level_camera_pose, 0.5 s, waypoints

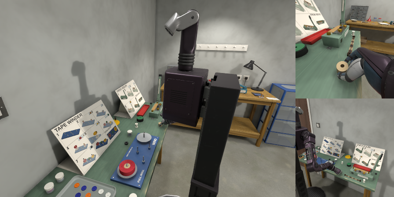R 119 668 1050, -56 80 23, 38 0 93, 16, tips 13 19 104, 13 58 105, 5 37 60, -9 34 53, -18 33 49. Base. Camera 686, 0 38 93, 100 -1 0
R530667513444580523538500593016t500500500i500500500m500500500r500500500l500500500 B500500500

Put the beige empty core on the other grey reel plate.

R522657501443580519531500595001t501518496i502483495m500500495r500500498l500500497
